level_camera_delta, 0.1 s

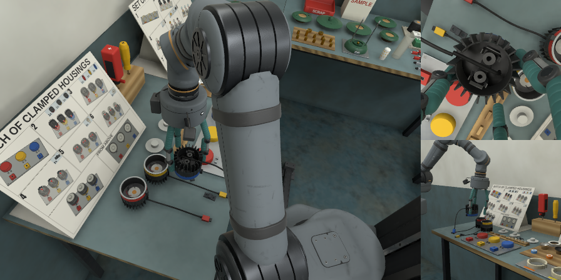R -9 590 413, 4 99 -13, -60 -8 -80, 82. Base. Camera 1521, 8 78 62, 99 -10 0

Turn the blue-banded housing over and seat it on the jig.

R517500553501500500488 B500500500
